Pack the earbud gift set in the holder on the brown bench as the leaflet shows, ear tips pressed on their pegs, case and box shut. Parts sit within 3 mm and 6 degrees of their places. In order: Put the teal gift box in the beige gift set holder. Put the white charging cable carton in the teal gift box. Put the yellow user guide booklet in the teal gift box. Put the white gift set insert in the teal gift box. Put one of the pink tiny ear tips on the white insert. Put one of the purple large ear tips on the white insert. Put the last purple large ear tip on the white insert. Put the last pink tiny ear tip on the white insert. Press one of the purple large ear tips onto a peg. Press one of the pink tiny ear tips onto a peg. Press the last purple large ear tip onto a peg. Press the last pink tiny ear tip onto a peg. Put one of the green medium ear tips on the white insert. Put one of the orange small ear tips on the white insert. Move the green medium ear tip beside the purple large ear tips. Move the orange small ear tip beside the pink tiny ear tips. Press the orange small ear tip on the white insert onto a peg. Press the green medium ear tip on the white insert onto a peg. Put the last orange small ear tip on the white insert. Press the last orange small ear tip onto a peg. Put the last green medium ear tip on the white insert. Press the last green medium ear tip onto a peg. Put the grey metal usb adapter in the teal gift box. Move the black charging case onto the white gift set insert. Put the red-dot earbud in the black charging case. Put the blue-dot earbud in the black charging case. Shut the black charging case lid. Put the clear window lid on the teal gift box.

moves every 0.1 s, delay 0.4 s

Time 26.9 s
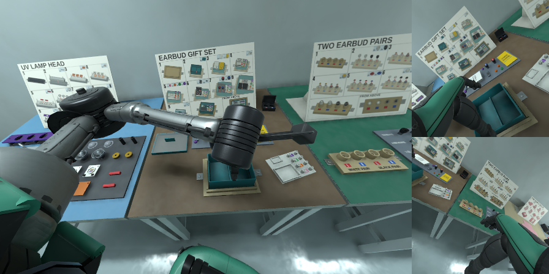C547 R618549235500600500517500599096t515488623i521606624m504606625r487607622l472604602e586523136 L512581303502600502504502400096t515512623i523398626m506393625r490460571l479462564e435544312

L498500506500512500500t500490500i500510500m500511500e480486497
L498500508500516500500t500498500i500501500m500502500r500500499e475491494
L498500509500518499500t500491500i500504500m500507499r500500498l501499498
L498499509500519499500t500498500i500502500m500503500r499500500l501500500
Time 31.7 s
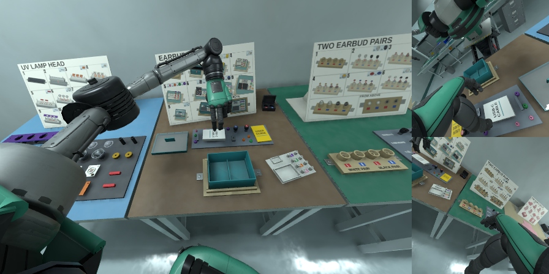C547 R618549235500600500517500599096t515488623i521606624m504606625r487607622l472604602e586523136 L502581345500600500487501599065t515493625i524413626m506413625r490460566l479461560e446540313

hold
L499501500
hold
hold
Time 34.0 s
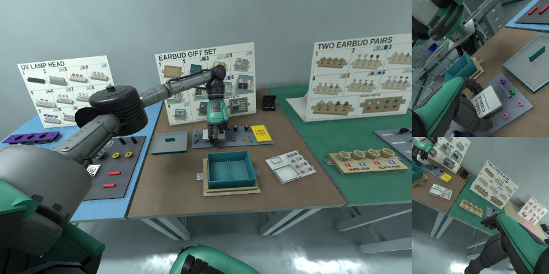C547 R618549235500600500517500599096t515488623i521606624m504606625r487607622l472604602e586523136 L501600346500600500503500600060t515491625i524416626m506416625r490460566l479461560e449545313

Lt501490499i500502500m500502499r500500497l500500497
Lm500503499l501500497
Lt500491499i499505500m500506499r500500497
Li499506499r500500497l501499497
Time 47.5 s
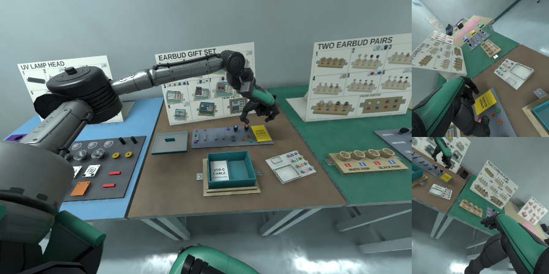C547 R618549235500600500517500599096t515488623i521606624m504606625r487607622l472604602e586523136 L542582343499600499400499493033t515487614i515421614m506456573r490460565l479461558e441535313

L500516501501500499500
hold
hold
hold
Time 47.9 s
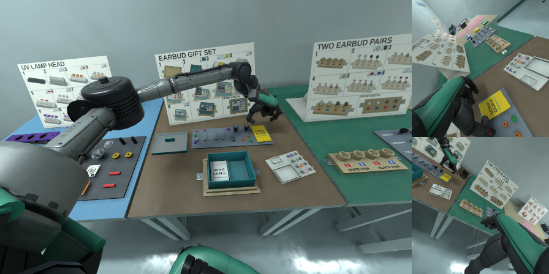C547 R618549235500600500517500599096t515488623i521606624m504606625r487607622l472604602e586523136 L548591349501600499400501493036t515489612i515418613m506456574r490460566l478461560e448540313

L500500500
hold
hold
hold
L501507498
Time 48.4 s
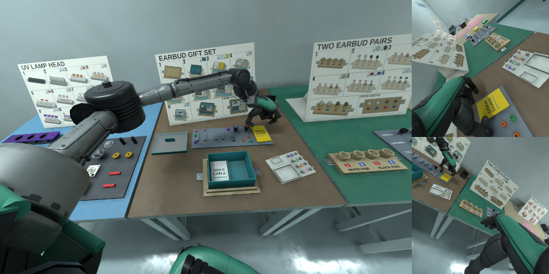C547 R618549235500600500517500599096t515488623i521606624m504606625r487607622l472604602e586523136 L548594349502600500400502493037t515489612i515418613m506456574r490460566l478461560e448542313

L502514497500499500500
L502520497
L502520499
L501519499
L500514499e502503500
L500508499
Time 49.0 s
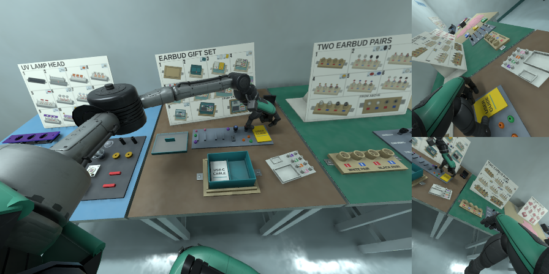C547 R618549235500600500517500599096t515488623i521606624m504606625r487607622l472604602e586523136 L549599348502600500400502492037t515489612i515418613m506456574r490460566l478461560e449544313

hold
hold
hold
hold
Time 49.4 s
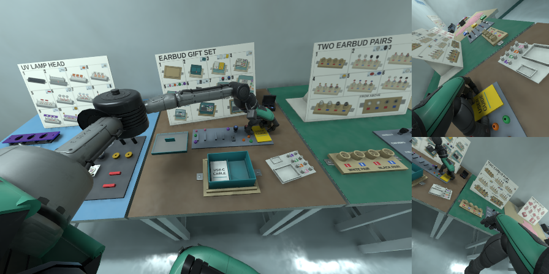C547 R618549235500600500517500599096t515488623i521606624m504606625r487607622l472604602e586523136 L549604348502600500400502492036t515488612i515418613m506456574r490460566l478461560e449546313

L500503500t501497497i501503496
Lt501495495i501505494
Li501505496
Lt500500501i500500501
Lt499498503i500503502m500500498r500500498l500500498
Lm501500497r500500497l501500497
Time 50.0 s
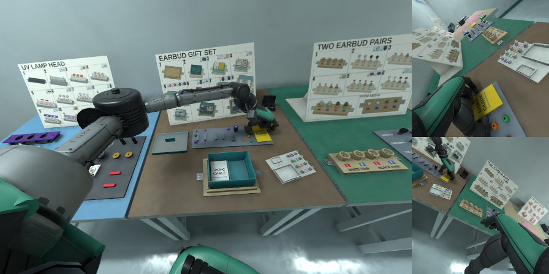C547 R618549235500600500517500599096t515488623i521606624m504606625r487607622l472604602e586523136 L549605348501600500400501492034t515487610i516420611m506456574r490460566l478461560e450546313

Lt500496499i500504498m501500497r500500497
Lm500500497r500500497l501499497
Lm500500497r500500497
Lm500500497l500500498
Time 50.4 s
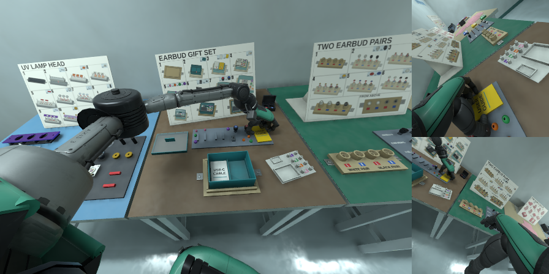C547 R618549235500600500517500599096t515488623i521606624m504606625r487607622l472604602e586523136 L549605348502600500400502492031t515485610i516422610m506456573r490460565l478461559e449546313

Lm500500497r500499498l500499498
hold
hold
L500495500i500504500m500499498r500499499
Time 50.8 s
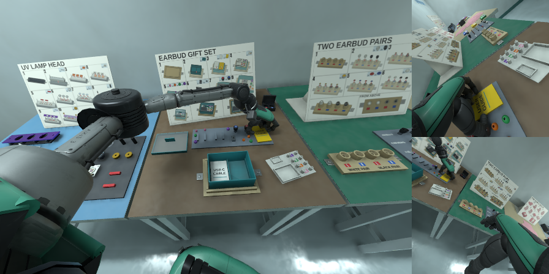C547 R618549235500600500517500599096t515488623i521606624m504606625r487607622l472604602e586523136 L549605348502600500400502492031t515485609i516422609m506456569r490460561l479460555e449546312

L500489500
L500479501
L500471500t500495499i501504498r499499499l500500499
L500462500
L498458498m500500498r500499498l500499498
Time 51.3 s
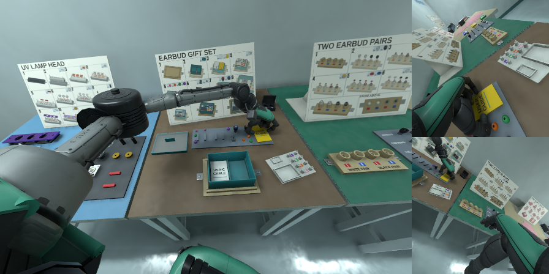C547 R618549235500600500517500599096t515488623i521606624m504606625r487607622l472604602e586523136 L549604348502600500400502492031t515485609i516422609m506456566r490459559l479459554e449546312

L492459491e487479501
L484466481
L474479470500501501500
L467492462
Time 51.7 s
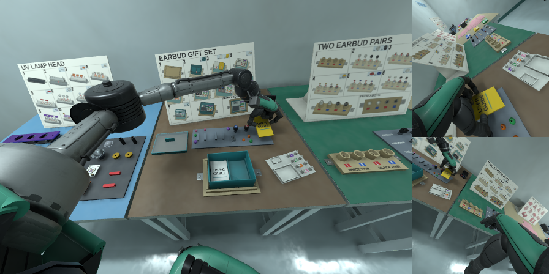C547 R618549235500600500517500599096t515488623i521606624m504606625r487607622l472604602e586523136 L549589348502600500400502492031t515485609i516422608m506455565r490458558l478459552e448540313

L464499458499502501500e457495492
L464500457e458495489
L465500457499502501500e460497487
L465501457e460498484
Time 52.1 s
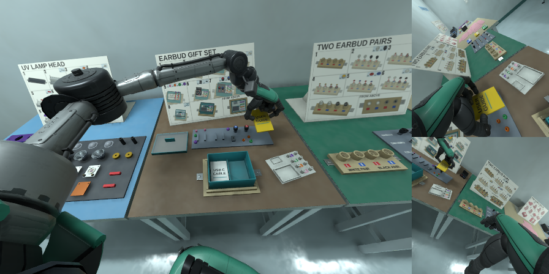C547 R618549235500600500517500599096t515488623i521606624m504606625r487607622l472604602e586523136 L541580339502600501400502492031t515485609i516422608m506455563r490457557l478458551e439535313

L464501457
L466501459499502501500
L471507465
L478513474
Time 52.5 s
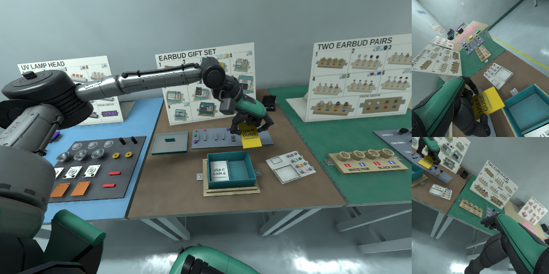C547 R618549235500600500517500599096t515488623i521606624m504606625r487607622l472604602e586523136 L527580322501600501400501494031t515485609i516422608m506455563r490457557l478458551e421533309

L488517485
L496516495
L500510499
hold
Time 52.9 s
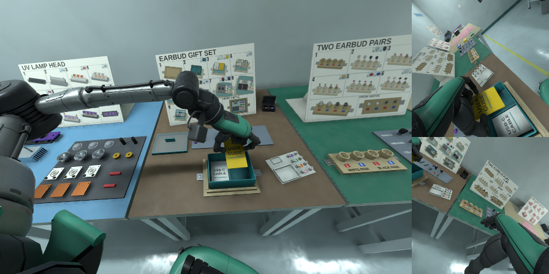C547 R618549235500600500517500599096t515488623i521606624m504606625r487607622l472604602e586523136 L514582307501600501400501496031t515485609i516422608m506455563r490457557l478458551e407534301

hold
hold
hold
hold
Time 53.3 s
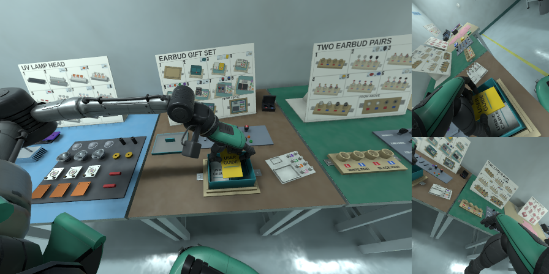C547 R618549235500600500517500599096t515488623i521606624m504606625r487607622l472604602e586523136 L512587304500600500400500496031t515485609i516422608m506455563r490457557l478458551e404536299

hold
L499504499500501500500
L498510499500502500500
L498515499
L499518500
L499519500
L500519499e501503501
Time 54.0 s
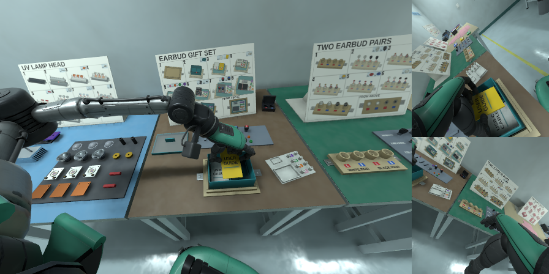C547 R618549235500600500517500599096t515488623i521606624m504606625r487607622l472604602e586523136 L512589304500600500400500497031t515485609i516422608m506455563r490457557l478458551e404537299

L500517499
L500513500
L500508500
L500503500
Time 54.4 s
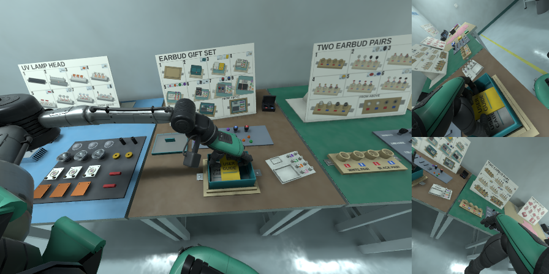C547 R618549235500600500517500599096t515488623i521606624m504606625r487607622l472604602e586523136 L511596304500600500400500498031t515485609i516422608m506455563r490457557l478458551e404539299

hold
hold
Lt501498499i500502500
Lt500500501i500501500
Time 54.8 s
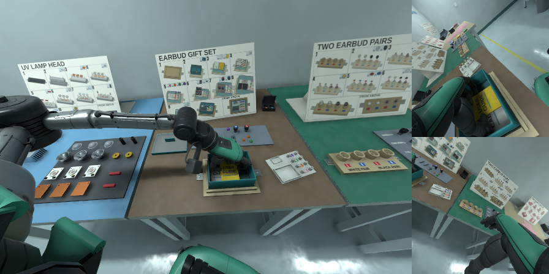C547 R618549235500600500517500599096t515488623i521606624m504606625r487607622l472604602e586523136 L512600304500600500400500498031t515485609i516422608m506455563r490457557l478458551e404539299

Lt500501502i500499502
Lt499502502i500498503
Lt499502503i499497504
hold
L500500500500500499500i500499501
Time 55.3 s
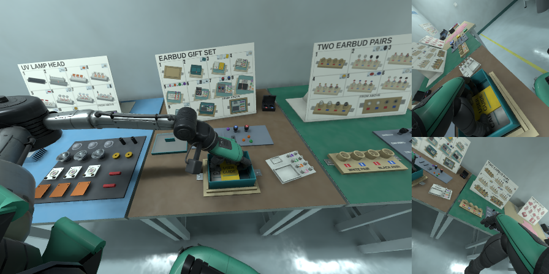C547 R618549235500600500517500599096t515488623i521606624m504606625r487607622l472604602e586523136 L511600304500600500400500498032t516485610i516422609m506455563r490457557l478458551e404540299

L500499500500500497500
L500498499500499495500
L500497499500499492500
L500497499501499490500
L500497498501499489500i500500501m500501502r500501502l500501501
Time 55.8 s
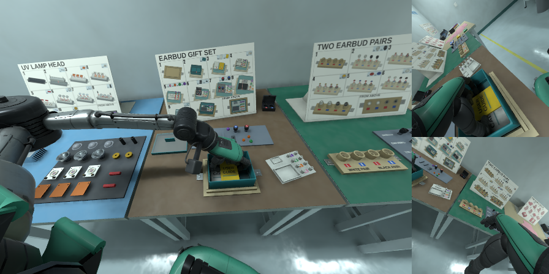C547 R618549235500600500517500599096t515488623i521606624m504606625r487607622l472604602e586523136 L512600304501600500400501498035t515487612i515419613m506455563r490457557l478458551e404540299

L500498498500499491500
L500498499500499494500m500500503l500500501
L500500499500499496500t500500499i499501499m500500509r500501508l501502507
L500502500t501496499i500504499m500500507r500501506l501502506
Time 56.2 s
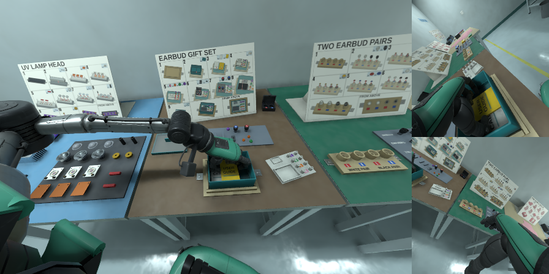C547 R618549235500600500517500599096t515488623i521606624m504606625r487607622l472604602e586523136 L512600304511599500401511497035t515487613i516418613m506455563r490457557l478458551e400540296

L501504500t501497494i500504494m500500506r500501505l501501505
L502504500t500499500i500501500m500500502
L502504500t500497500i500502500m500500498r500500499l500500499
L502503500t501493498i501506498r500500497l500500497
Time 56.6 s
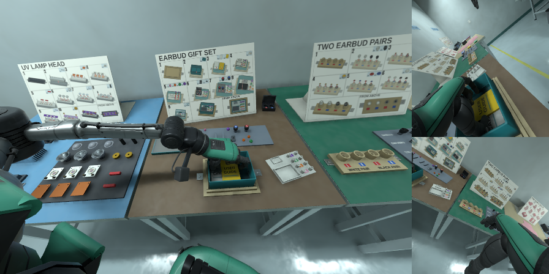C547 R618549235500600500517500599096t515488623i521606624m504606625r487607622l472604602e586523136 L512599303520598501402520496035t515487612i515419613m506456568r490459561l478460554e397541293

L502504500t501494497i501505496m500500497
Lt501496498i501504497m500500497r500500497l501499498
L501501500t501495497i501505497m500500497r500500497l501499498
L501501500t501494498i501506498m500500497l500499498
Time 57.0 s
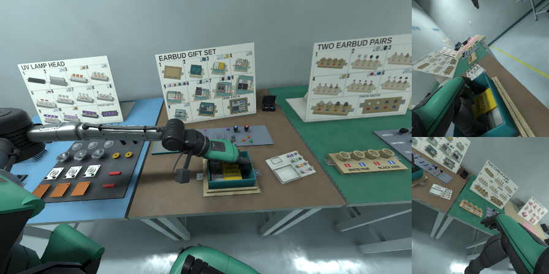C547 R618549235500600500517500599096t515488623i521606624m504606625r487607622l472604602e586523136 L513600303521598501402521495030t515484610i515422612m506456573r490460565l479461559e398542293

L502501500t501496498i501503499m500500497r500500497l500500498
L502501500t501495499i501504499m500500497l500500498
L502501500t500497500i500502500m500500497r499499497l500499498
L502501500t500496500i500504500m500500497l500499498
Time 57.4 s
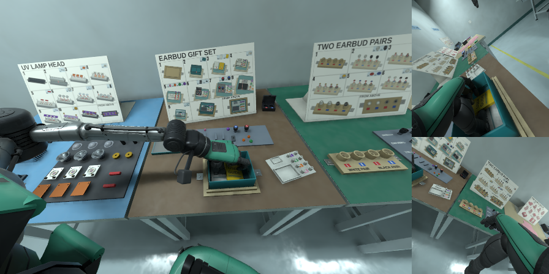C547 R618549235500600500517500599096t515488623i521606624m504606625r487607622l472604602e586523136 L514601303521598501402521495017t516476606i517430606m506456568r491460561l479460555e398542294

L502501500m500499498
L502501500t501496499i501504499r500499499l500499499
L502501501i501503500r500498499
L503501501t501496499i501504500
